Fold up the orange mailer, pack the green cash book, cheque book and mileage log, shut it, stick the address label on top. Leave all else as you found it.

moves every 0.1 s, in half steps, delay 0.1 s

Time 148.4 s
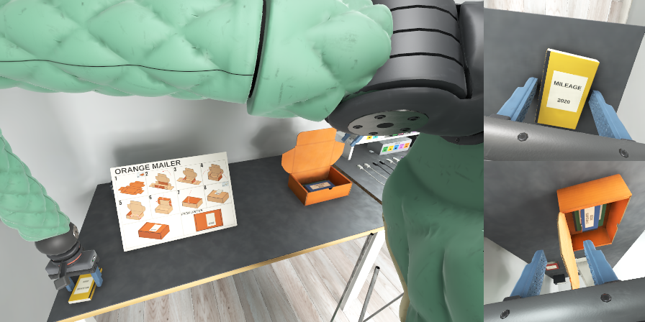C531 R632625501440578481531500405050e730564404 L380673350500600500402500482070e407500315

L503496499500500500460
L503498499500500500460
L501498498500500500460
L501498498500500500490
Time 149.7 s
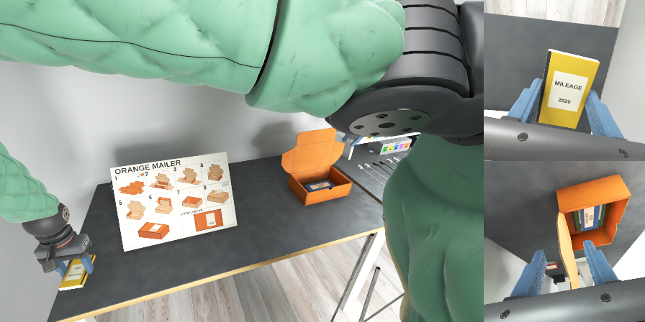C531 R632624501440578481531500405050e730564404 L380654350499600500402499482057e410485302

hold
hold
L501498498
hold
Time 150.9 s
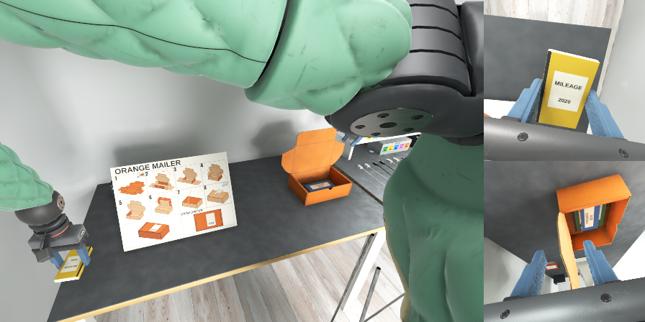C531 R632625501440578481531500405050e730564404 L383647352500600500401500483057e412480299

L599490554502510501500
L600490552502512501500e495512526
L600490552501512498500e493520523
L598492552501514498500e492526521
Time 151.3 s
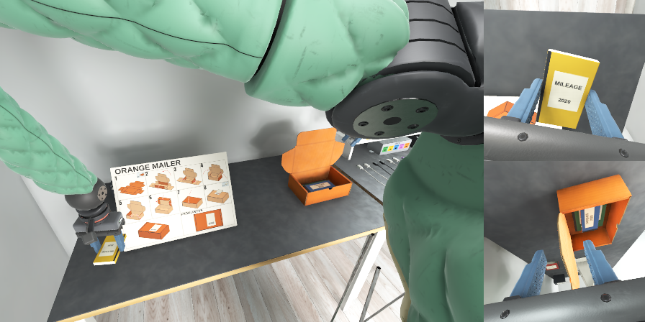C531 R632625502440578481531500405050e730564404 L401646362499600500401499490057e411478305

L596492551500516500500
L598490552500516500500
L598490552500518500500
L602492553500520500500
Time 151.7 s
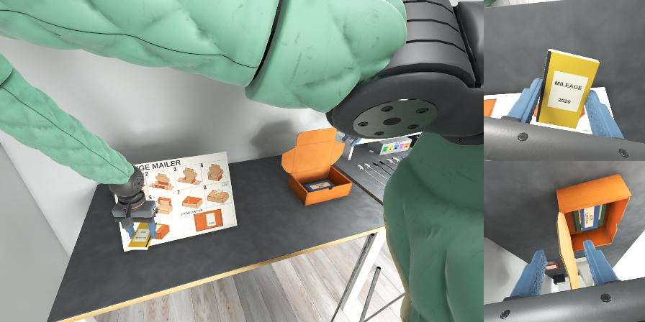C531 R632625501440578481531500405050e730564404 L424644375500600500400500502057e410482309

L598492552500522500500
L598492552501524498500
L598490552501526498500
L598490552500526500500
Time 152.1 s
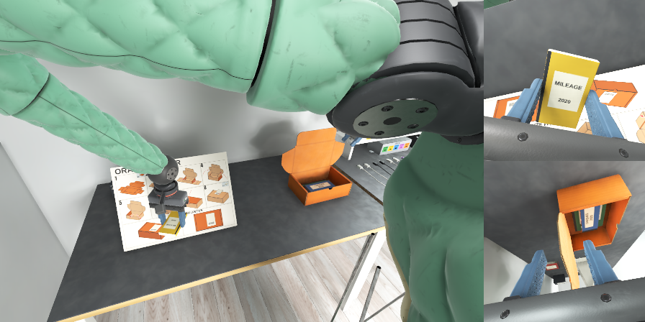C531 R632625501440578481531500405050e730564404 L446643386500600500402500519057e409489316

L598492552502526501500
L599492550502526501500
L599492550500524500500
L603492551500524500500
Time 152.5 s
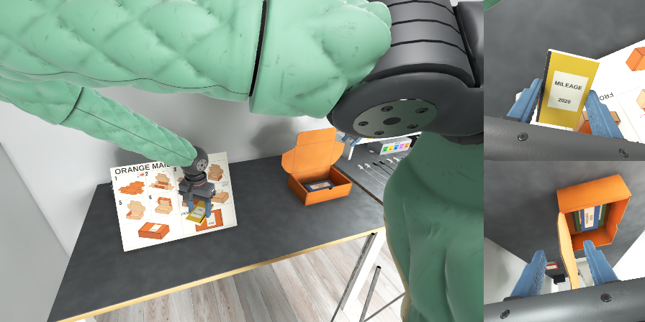C531 R632625501440578481531500405050e730564404 L466642398499600500407499537057e408500326

L601494550500524500500
L598494547501522498500
L601494549501520498500
L600496548500518500500
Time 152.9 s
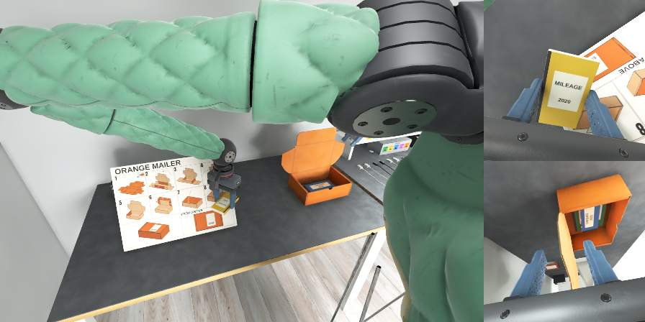C531 R632625501440578481531500405050e730564404 L487641409500600500415500553057e409515339

L601496549502518501500e531580588
L601496549502516501500e538576593
L601496549500514500500e542574593
L602498547500514500500e549574593
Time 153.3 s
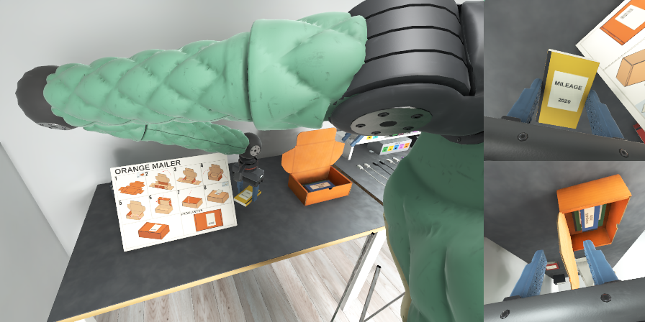C531 R632625501440578481531500405050e730564404 L508641420500600500422499563057e414530356

L603500545500512500500
L601500544500510500500
L603500545500510500500
L602500547502512501500
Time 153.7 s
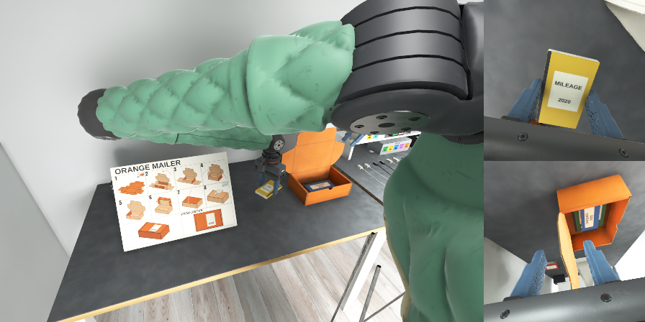C531 R632625501440578481531500405050e730564404 L530641430500600500428500570057e425545374

L600502548502514501500
L598502547500514500500e579546585
L600502548501516498500e584540585
L597502549503518499500
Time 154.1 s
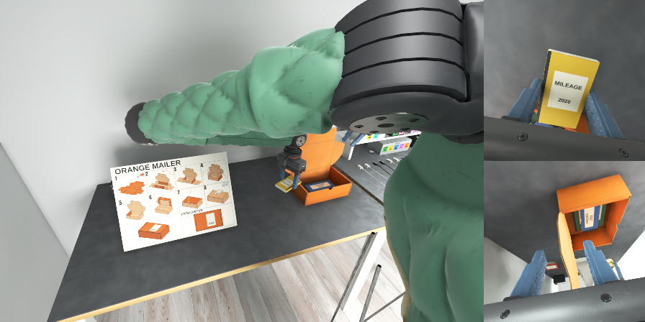C531 R632625501440578481531500405050e730564404 L552642441499600500436500577057e440556392

L597506549502520501500
L597506554500522500500
L596510553500524500500
L597510555502526501500
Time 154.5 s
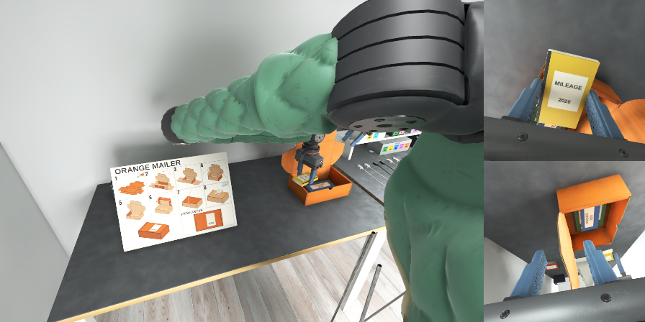C531 R632625501440578481531500405050e730564404 L572644452500600500447500585057e457564407

L595512555502526501500e601518566
L581522552501522498500
L558538545501516498500
L532566529500510500500
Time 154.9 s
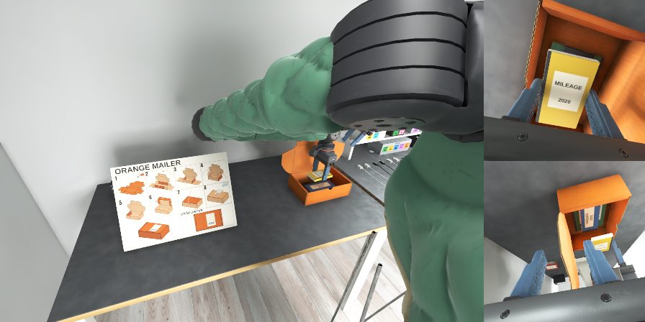C531 R632625501440578481531500405050e730564404 L590647463499600500462500593057e476568419

L508582512502504501500
L497570501
L496548499503500499515
L499520497500500500500
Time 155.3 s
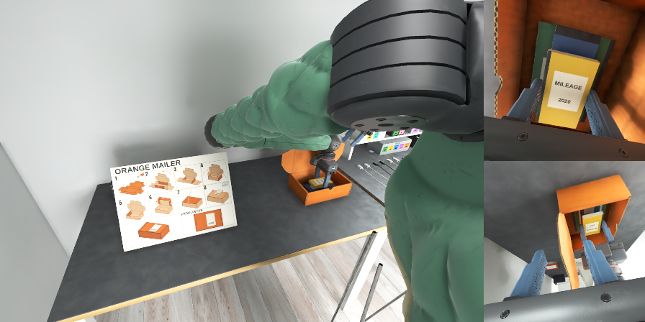C531 R632625501440578481531500405050e731564404 L595663469499600500468500595057e484575420

hold
L501498498
L501492498
L501464498e502484511
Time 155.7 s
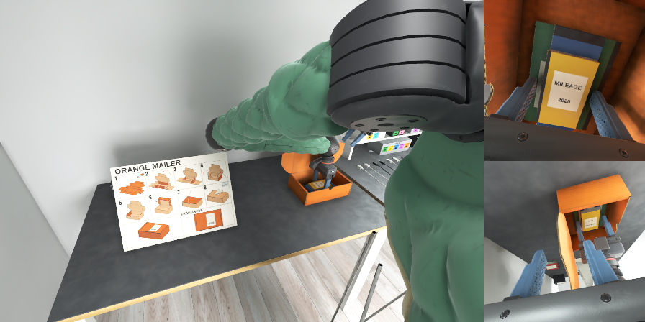C531 R632625501440578481531500405050e731564404 L595666469500600500468500595072e484576419

L499432497501500498478
L491412495501500496500
L481408487502500494500
L462416477504500489500
